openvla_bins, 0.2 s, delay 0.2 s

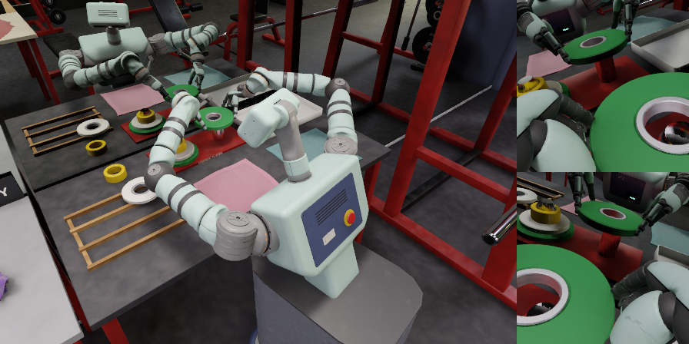R -125 -245 1450, -39 86 32, -58 -50 64, 54, tips 6 -5 104, 9 86 104, 5 37 53. L -227 -194 1390, 39 48 79, 64 48 -60, 56, tips 5 6 103, 9 -88 104, 5 -37 57. Base. Camera 840, -1 -78 -63

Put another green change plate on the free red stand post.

129 128 130 128 128 128 124 128 128 128 128 128 128 128 128 128 129 128 130 128 128 128 130 128 128 128 128 128 128 128 128 128 128 128 128
